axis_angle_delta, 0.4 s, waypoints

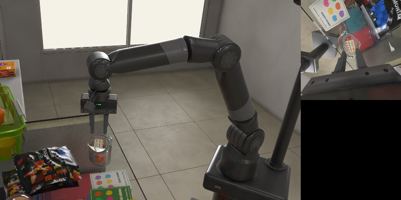R 468 -432 1121, 1 0 -100, 49 -87 1, 30. Camera 1244 54 1722, -82 -33 -47, -41 91 8

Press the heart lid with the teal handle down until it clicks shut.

position: 0.0 0.0 4.1; rotation: -0.68 0.72 0.16 0.1; gripper: 7.0
